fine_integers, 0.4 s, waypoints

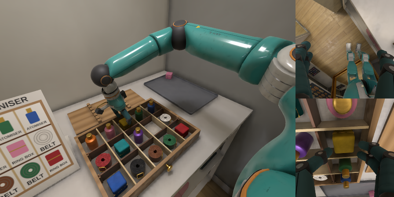R 452 -393 910, -14 -20 -97, 72 -69 4, 50, tips 0 -33 146, 12 34 146, -12 33 147. L 466 201 1062, 1 0 -100, 0 -100 0, 126, tips 0 75 145, 12 -74 147, -12 -74 147. Base. Camera 307 32 1323, 7 -81 -58, -100 -8 -2
45177,-39280,90960,27556,11619,-3088,4972,0,-3343,14576,1151,3423,14632,-1151,3254,14682,46562,20054,106203,31406,15,144,12610,0,7514,14544,1152,-7409,14653,-1152,-7409,14653,0,0,0

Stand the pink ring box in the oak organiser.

41561,-44123,95982,26857,12226,-3190,5576,0,-3669,14577,1151,3639,14635,-1151,3606,14682,46527,20071,106210,31405,19,147,12610,0,7516,14543,1152,-7410,14652,-1151,-7410,14652,-13,16,-2
